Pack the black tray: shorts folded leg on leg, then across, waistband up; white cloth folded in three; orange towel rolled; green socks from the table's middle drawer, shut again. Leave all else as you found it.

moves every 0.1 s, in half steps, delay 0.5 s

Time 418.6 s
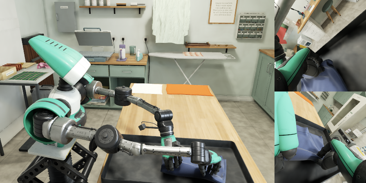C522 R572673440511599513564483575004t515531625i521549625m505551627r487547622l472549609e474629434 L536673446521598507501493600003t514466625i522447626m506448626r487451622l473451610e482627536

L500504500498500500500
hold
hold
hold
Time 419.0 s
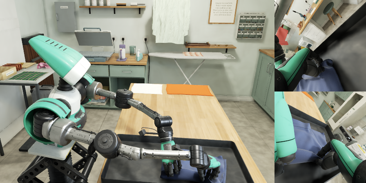C522 R572679439509599509567487573004t514531625i521549625m505551627r487547622l472549609e472634432 L536679446520598502501498600003t514466625i522447626m506448626r487451622l473451610e482631538

Rt504533487i498485493m500490495r500502500l500502500 Lt505468486i498516493m499509495r501502498l499498500
Rt502517494i499499498m499502497r500507500l498509501 L500502502t503485494i499502498m498498498r500493500l497488501
Rt501498499i500517501m499515499r500517501l499520501 Lt501505499i498487500m498485499r500483500l498480501
Rt501490500i500521500m500518499r500518500l500521500 Lt500513500i497483500m498480501r500480500l500481500
Rt501486501i500519499m501516499r501513500 Lt501516500i498483499m499484499r501484499
Rt500488500r501509499l501507499 Lt500511500m500492499r500491500l502493499
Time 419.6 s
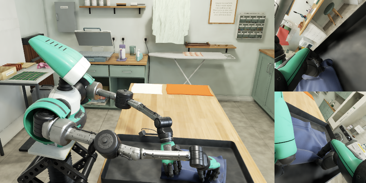C522 R572679440509599509567488573004t514531625i521549625m505551627r487547622l472549609e473633432 L536679445521598501501499600003t514466625i522447626m506448626r487451622l473451610e482632538

Rt500496500i500503500m500503500r500507500l501503499 Lt500503500i499496499m500499499r500497500l501495499
Rt500501500
Li500501500
R498498500 L498496500m500501500
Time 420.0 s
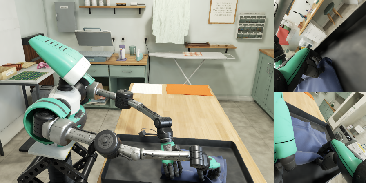C522 R572679440508599509567488573025t515527624i521566626m504566625r487564622l471569610e473633432 L536680446520598501501499600025t515473624i522434626m504431626r487433622l471431610e483632538

R498496500
L500496500
R500496500
L500496500
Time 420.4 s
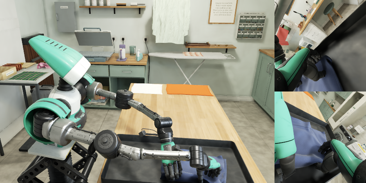C522 R572679440508599509567488573037t515520624i521572625m504572625r487572622l472574609e473633432 L536680446520598501501499600036t515479624i521427625m504427625r488428622l472426609e483632538

R500496502
hold
hold
hold
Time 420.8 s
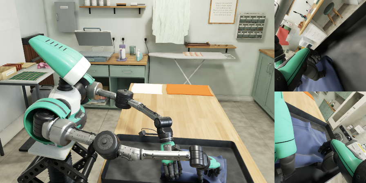C522 R571679440508599509567488573035t515521624i521572625m504572625r487573622l472574609e472634432 L536679446520598501501499600036t515479624i521428625m504428625r488428622l472425609e483632538

hold
hold
R498498498
hold
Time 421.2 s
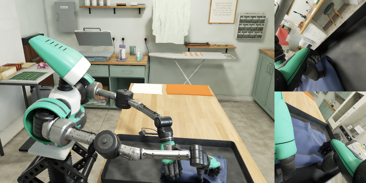C522 R572678440508599509567488573035t515521624i521572625m504572625r487573622l472574609e473633432 L536679446520598501501499600036t515479624i521428625m504428625r488428622l472425609e483632538

L498498500
R500498500
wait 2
R498480500 L500480498
R498460498 L500462496e500474494
R498440496 L498442494e500456494
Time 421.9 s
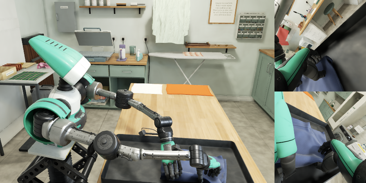C522 R571678439508599509567488573035t515521624i521572625m504572625r487573622l472574609e472634431 L536679445520598501501499600036t515479624i521428625m504428625r488428622l472425609e483631538

R498434494 L498434496e498454494
R498440494500502500500 L498438500500498500500
R498452494 L498450504498494502500
R496462494500504500500 L498460514498490502500
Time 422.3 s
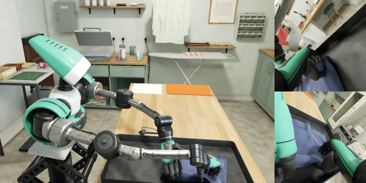C522 R572675439509599509567488573035t515521624i521572625m504572625r487573622l472574609e472633431 L536675445520598501501499600036t515479624i521428625m504428625r488428622l472425609e483629538

R494464496502506500500 L496462524496490502500
R490468496500508500500 L492466536496488504500
R488468496500508500500 L490468546496488504500
R486472496500508500500 L488470558498488504500
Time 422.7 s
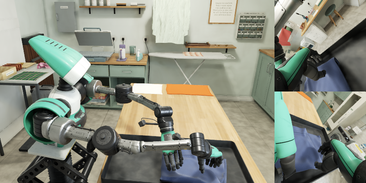C522 R571663438509599509567488573035t515522624i521572625m504572625r487573622l472574609e472627430 L535664445520598501500499600036t515479624i521428625m504428625r488428622l472425609e483622538

R484474496502508500500 L486472568498488504500
R482478496502508500500e478506464 L484476578496488504500
R480480496502506498500 L482480586496490504500
R478486496502506498500 L480484596498490504500
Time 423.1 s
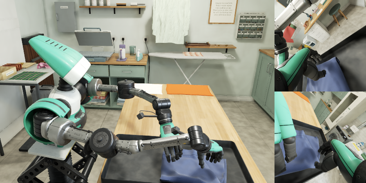C522 R570656437509599508571488570035t515522624i521572625m504572625r487573622l472574609e470628425 L534657451518598500491502600036t515479624i521428625m504428625r488428622l472425609e486619549

R476490496502506500500 L480488598498490504500
R480494496500506500500 L482494584498490504500e488498586
R486496498500504500500 L486498562498494504500e488498562
R492498500 L492500534500496504500
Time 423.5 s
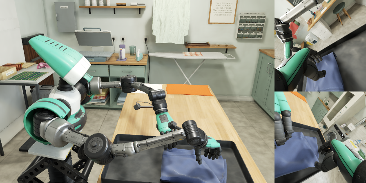C522 R566652436510599509574487566035t515522624i521572625m504572625r487573622l472574609e466630418 L531652466516599499483504599036t515479624i521428625m504428625r488428622l472425609e489617567

hold
L500500500
hold
hold
